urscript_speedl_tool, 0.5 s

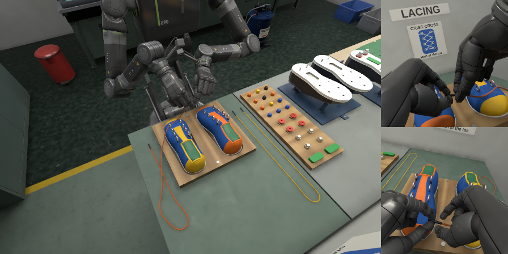R -21 505 500, 48 88 1, 24 -11 -97, 4, tips 15 33 124, 16 62 126, 6 43 74, -10 40 66, -21 39 60. L 2 505 513, -27 64 -72, -33 64 69, 0, tips 15 -39 124, 16 -55 125, 6 -44 66, -10 -42 58, -22 -41 53. Base. Camera 604, -3 80 61, 100 4 0

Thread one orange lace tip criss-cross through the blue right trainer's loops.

speedl(in_tool([0.002, -0.001, 0.003, 0.00, 0.00, 0.00]), a=5) # right
rq_move(255) # right
set_thumb([0.000, 0.006, 0.000]) # right
set_index([0.000, -0.008, -0.001]) # right
set_middle([0.000, 0.000, 0.000]) # right
set_ring([0.000, 0.000, 0.000]) # right
set_little([0.000, 0.000, 0.000]) # right
speedl(in_tool([0.000, 0.000, 0.000, 0.00, 0.00, 0.00]), a=5) # left
rq_move(255) # left
set_thumb([0.000, 0.000, 0.000]) # left
set_index([0.000, 0.000, 0.000]) # left
set_middle([0.000, 0.000, 0.000]) # left
set_ring([0.000, 0.000, 0.000]) # left
set_little([0.000, 0.000, 0.000]) # left
set_base([0.000, 0.000, 0.000])
